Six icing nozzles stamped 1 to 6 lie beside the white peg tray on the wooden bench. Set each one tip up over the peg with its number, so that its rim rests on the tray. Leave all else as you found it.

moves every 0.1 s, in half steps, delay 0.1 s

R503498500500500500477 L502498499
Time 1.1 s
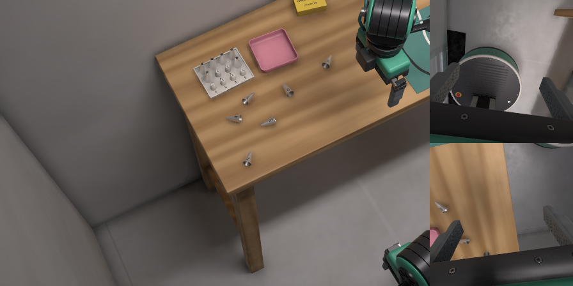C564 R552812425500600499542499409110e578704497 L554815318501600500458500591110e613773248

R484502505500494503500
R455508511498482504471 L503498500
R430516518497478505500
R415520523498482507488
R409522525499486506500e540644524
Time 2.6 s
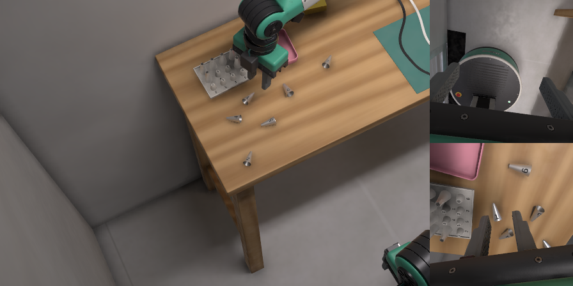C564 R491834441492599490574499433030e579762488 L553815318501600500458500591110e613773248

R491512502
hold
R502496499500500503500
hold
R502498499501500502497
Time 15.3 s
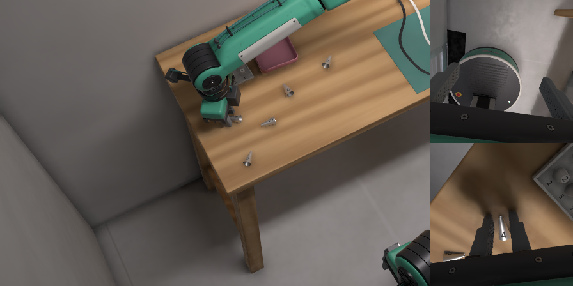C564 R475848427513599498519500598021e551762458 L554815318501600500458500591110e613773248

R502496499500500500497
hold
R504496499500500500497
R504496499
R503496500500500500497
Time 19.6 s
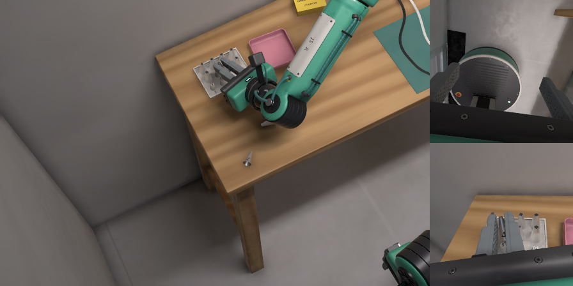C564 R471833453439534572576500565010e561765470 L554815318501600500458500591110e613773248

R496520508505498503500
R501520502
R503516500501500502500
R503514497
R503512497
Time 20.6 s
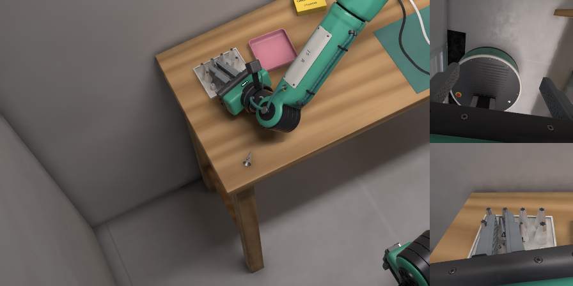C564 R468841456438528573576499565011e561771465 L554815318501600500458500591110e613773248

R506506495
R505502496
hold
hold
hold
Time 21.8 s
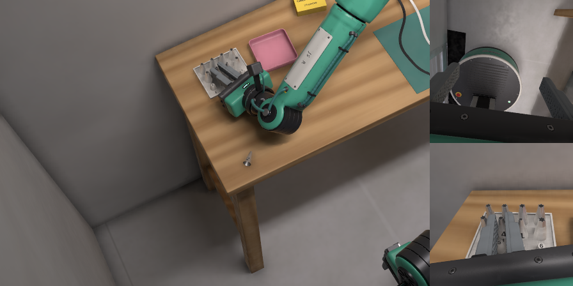C564 R469842455438529573576499565015e561771465 L554815318501600500458500591110e613773248

R506468492497498500500
R509458492493494495500
R509466492487488487500
R508478491482482484503
R511482488479478481500
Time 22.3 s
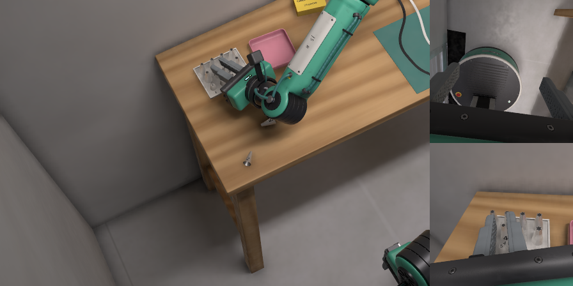C564 R470835454435538566571499570018e562765471 L554815318501600500458500591110e613773248

R513484484481476480500
R516486479482478478500
R519488476484478477503
R520490474484478477500
R521490472485478476500
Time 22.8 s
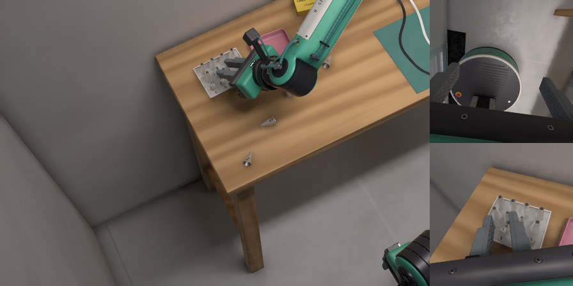C564 R474832448434561543554500584021e567753483 L554815318501600500458500591110e613773248

R524492470485478476500
R524494470487478474503
R525496467489478473500
R526496466489478473500
R525498467489478473500
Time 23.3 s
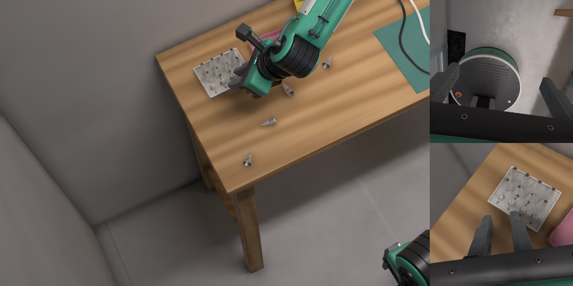C564 R481831440444580521535500594024e569745488 L554815318501600500458500591110e613773248

R526500469490478472503
R528502467493478472500
R525502467494478474500
R525504467496478473500
R524506470497478471503
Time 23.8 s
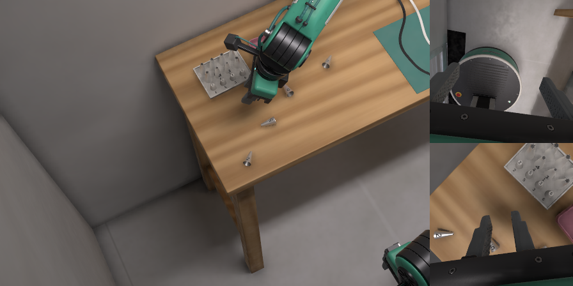C564 R487831431463593505515500599027e568742489 L554815318501600500458500591110e613773248

R523508471497478471500
R520510474497478471500
R519512476500478472500
R518512480503478472500
R515514483503478472500
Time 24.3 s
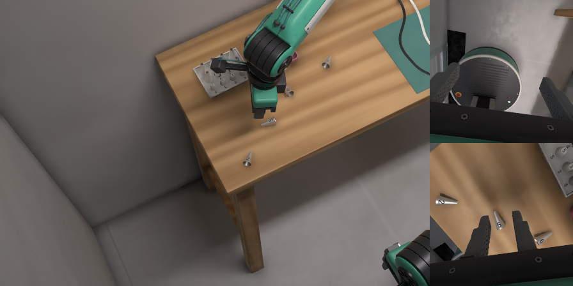C564 R492835424489599499493500600030e564745484 L554815318501600500458500591110e613773248

R511516488503478472500
R508516491506478472500
R508514494505480478500
R505506496503490487500
hold
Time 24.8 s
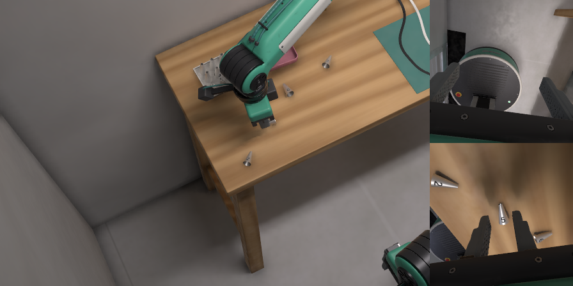C564 R494839421513599503474501596030e557751474 L553815318501600500458500591110e613773248

hold
hold
R502520499501500502497e494506489
R502540499
R502538499501500502497
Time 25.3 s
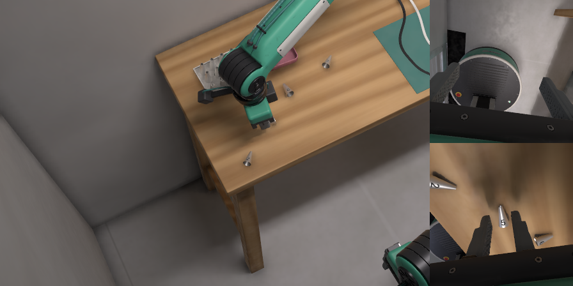C564 R494843421514599504474500596027e556752472 L554815318501600500458500591110e613773248

R501526502
R504512502500500503497 L504498499
hold
R502496499500500500500
R502496499500500500497
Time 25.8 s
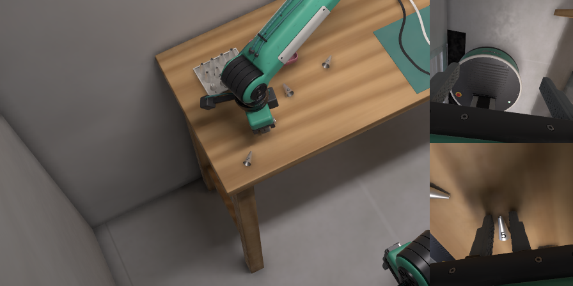C564 R494848422513599504474500597021e556755471 L554815318501600500458500591110e613773248

hold
R503498500500500500497
hold
R503496497500500500497
hold
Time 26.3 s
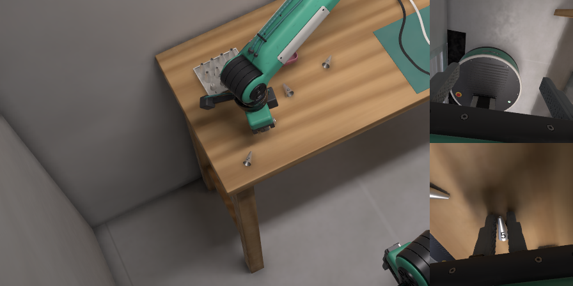C564 R494848422513599503474500597012e556755471 L554815318501600500458500591110e613773248

R502496499500500500497
hold
hold
hold
R502480499500500503500
R502462499499504506500
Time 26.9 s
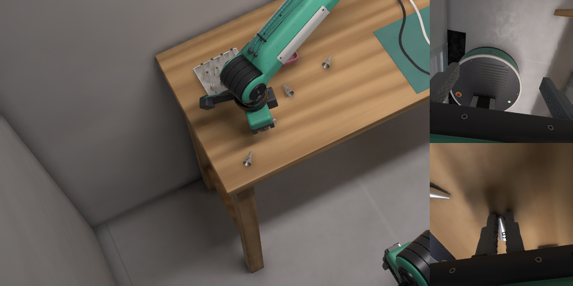C564 R494848421513599503474500597011e555755471 L554815318501600500458500591110e613773248

R501458502497514515500
R500464503496520524500
R498470507496522527500
R495472509497524528500
R493474513497524528500
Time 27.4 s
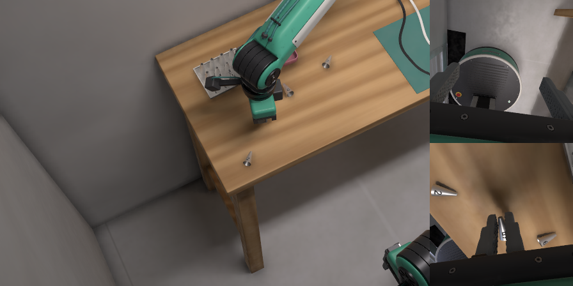C564 R493839422497600500487500599010e560748479 L554815318501600500458500591110e613773248

R490476513497524528500
R490478516500524528500
R488480517503524529500
R485482520504524527500
R485484520504522527500
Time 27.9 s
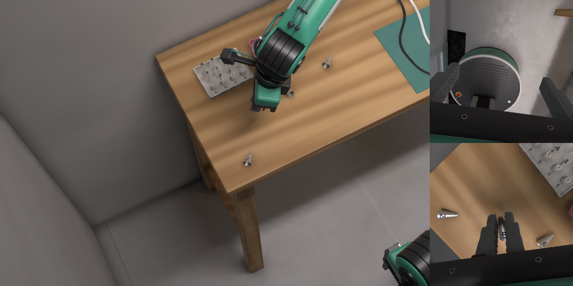C564 R490833427471596503511500599011e566743486 L554815318501600500458500591110e613773248

R485484523506522529500
R485486523507524528500
R485488523509524526500
R484490521510524528500
R483492524511524527500
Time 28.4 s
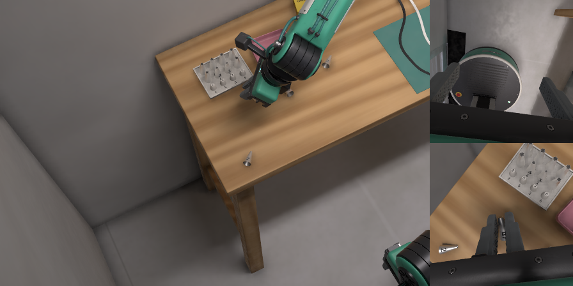C564 R485830433450585517533500595010e568744488 L554815318501600500458500591110e613773248

R483494524513524526500
R486496521513524526500
R488498520515524524500
R487498519516524523500
R487498519517524525500
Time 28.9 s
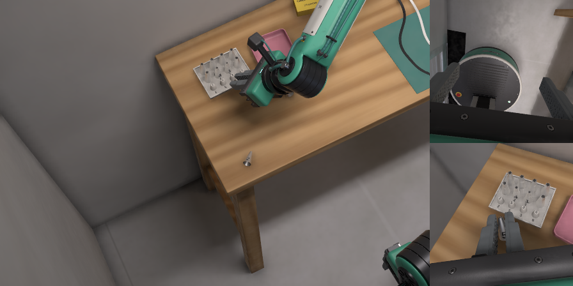C564 R480829439438568539554500584010e566751484 L554815318501600500458500591110e613773248

R488502517519524523500
R491504515518524522500e477538456
R493502511519524520500
R494502508520522518500
R498502504512514511500
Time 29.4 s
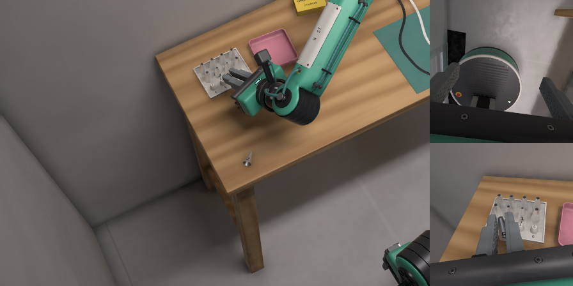C564 R476830444438546564572500570010e561761474 L554815318501600500458500591110e613773248

hold
R504496499501500502500
hold
R500500503
R485506520507500505500
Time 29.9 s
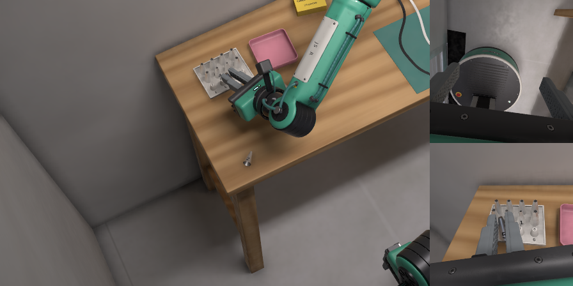C564 R476831445440539570576500565010e560764470 L554815318501600500458500591110e613773248

R474514534513500510500
R478522530512500508500
R491526515508500506500
R500524503
R503520500
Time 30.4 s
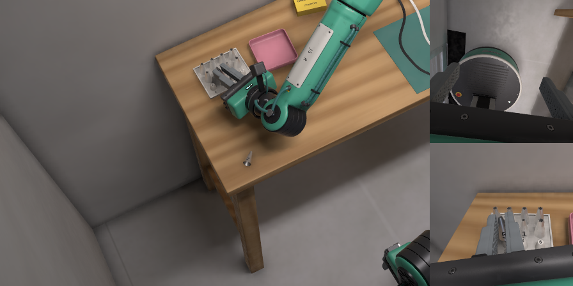C564 R471836451438530573576499565010e560768466 L554815318501600500458500591110e613773248

R504514499
R503512497
R503508497
R503504497
R505506496
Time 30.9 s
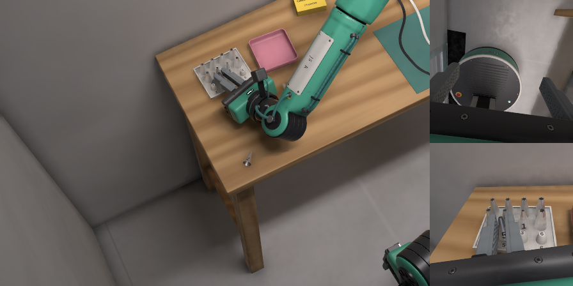C564 R471841451438529573576500565011e560770464 L554815318501600500458500591110e613773248

R506506495
R506506495
R505506493
hold
R503500497
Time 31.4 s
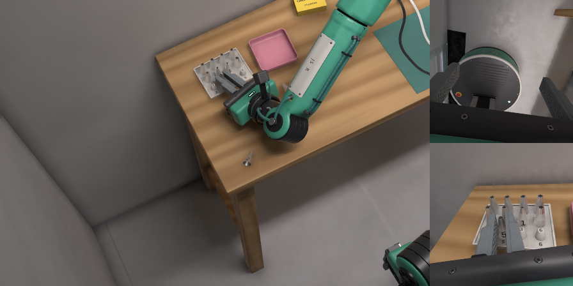C564 R472841450438529573576500565011e560771463 L554815318501600500458500591110e613773248

hold
hold
hold
R502496499500500500500
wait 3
R504496499500500500504
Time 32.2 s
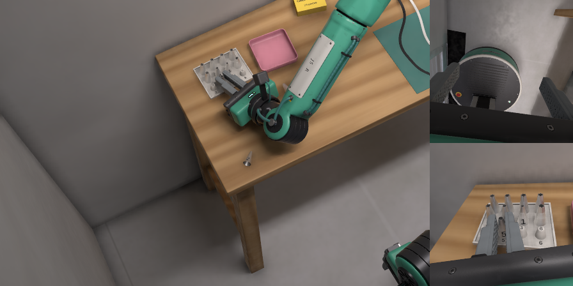C564 R472841450438529573576499565011e560771463 L554815318501600500458500591110e613773248

hold
hold
R505482496
R508462494496502498500
R508460491489510493500
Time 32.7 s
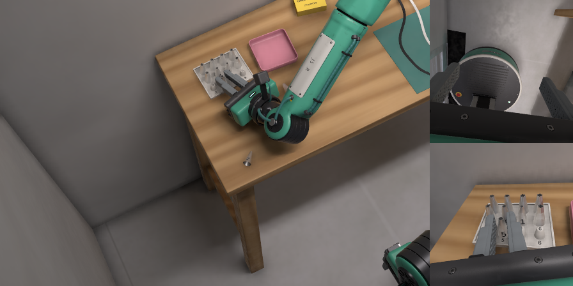C564 R472840449438529573576499565015e560770464 L554815318501600500458500591110e613773248

R508472488481518487503
R508480481476522483500
R509484477475524482503
R513486471475524485500
R513486466473524486500
